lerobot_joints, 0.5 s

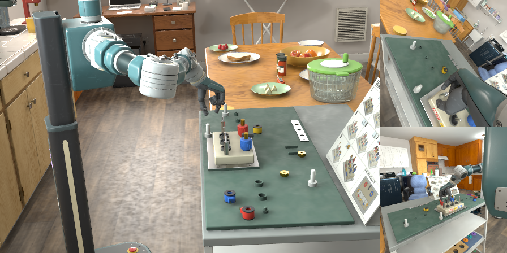R joints 84 81 -97 144 46 -63 63, 396 -193 931, 1 0 -100, 99 17 1, 15, tips 15 26 124, 15 67 126, 6 44 73, -10 40 66, -21 40 59. Torso joints 676. Base. Camera -216 -1800 1548, 29 88 -36, 94 -33 -5
{"j1.pos": 84.2, "j2.pos": 80.7, "j3.pos": -96.6, "j4.pos": 143.6, "j5.pos": 46.2, "j6.pos": -63.5, "j7.pos": 63.4, "grip.pos": 15, "thumb_x.pos": 15.2, "thumb_y.pos": 26.3, "thumb_z.pos": 124.4, "index_x.pos": 15.3, "index_y.pos": 67.4, "index_z.pos": 125.6, "middle_x.pos": 6.1, "middle_y.pos": 44.2, "middle_z.pos": 72.9, "ring_x.pos": -9.9, "ring_y.pos": 40.1, "ring_z.pos": 66.3, "little_x.pos": -21.1, "little_y.pos": 39.6, "little_z.pos": 58.8, "t1.pos": 676.3, "forward.pos": 0.0, "left.pos": 0.0, "turn_left.pos": 0.0}

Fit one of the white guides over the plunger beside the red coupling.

{"j1.pos": 79.5, "j2.pos": 66.8, "j3.pos": -100.7, "j4.pos": 142.0, "j5.pos": 34.2, "j6.pos": -69.1, "j7.pos": 77.0, "grip.pos": 15, "thumb_x.pos": 15.3, "thumb_y.pos": 27.1, "thumb_z.pos": 124.4, "index_x.pos": 15.2, "index_y.pos": 66.3, "index_z.pos": 125.5, "middle_x.pos": 6.1, "middle_y.pos": 43.2, "middle_z.pos": 73.7, "ring_x.pos": -9.9, "ring_y.pos": 40.1, "ring_z.pos": 66.4, "little_x.pos": -21.2, "little_y.pos": 38.6, "little_z.pos": 59.6, "t1.pos": 676.9, "forward.pos": -0.1, "left.pos": 0.0, "turn_left.pos": 0.0}
